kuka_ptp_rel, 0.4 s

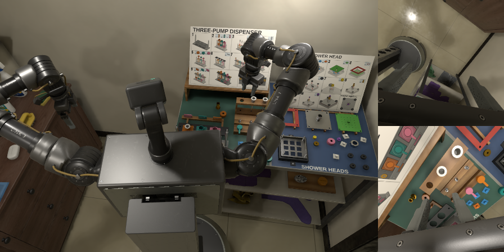R joints 117 36 -129 89 -67 22 7, 571 -361 1057, -1 1 -100, -74 -67 0, 45. L joints 149 60 -132 128 -84 28 -113, 380 420 1166, 0 0 -100, 99 16 0, 110. Torso joints 798. Base. Camera -353 -112 2057, 59 4 -81, -1 -100 -6

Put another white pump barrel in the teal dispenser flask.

R: PTP_REL {A1 -7.80, A2 1.41, A3 2.07, A4 -8.70, A5 0.40, A6 -2.43, A7 -2.14}
L: PTP_REL {A1 -0.01, A2 0.26, A3 -0.07, A4 0.22, A5 0.02, A6 -0.21, A7 0.04}
SET_torso({t1 1.5})
